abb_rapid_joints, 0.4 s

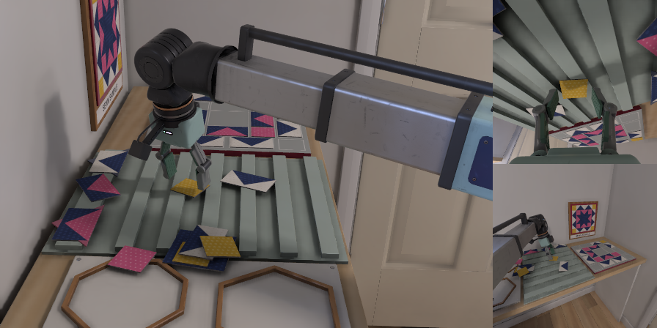R joints -12 94 142 140 -15 -93 90, 790 98 45, 7 -25 -97, 98 20 2, 58. Torso joints 546. Base. Camera 141 730 510, 57 -70 -44, -76 -65 4
MoveAbsJ [-12.0,93.8,141.7,140.0,-14.8,-92.5,90.1], vmax, fine, tool0;
g_MoveTo 58.0;
Set_torso [546.2];
Set_base [0.0,0.0,0.0];

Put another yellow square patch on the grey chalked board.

MoveAbsJ [-12.0,92.6,141.1,139.3,-14.8,-91.4,90.3], vmax, fine, tool0;
